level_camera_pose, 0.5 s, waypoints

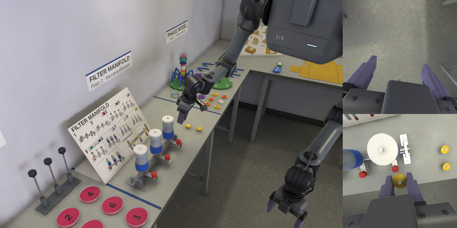R 50 717 1020, -21 97 11, 46 0 89, 28. L 411 843 564, 0 100 0, -65 0 76, 94. Base. Camera 904, 0 56 83, 100 0 0
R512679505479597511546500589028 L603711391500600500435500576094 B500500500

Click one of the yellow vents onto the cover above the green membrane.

R482668466472596500501501600018
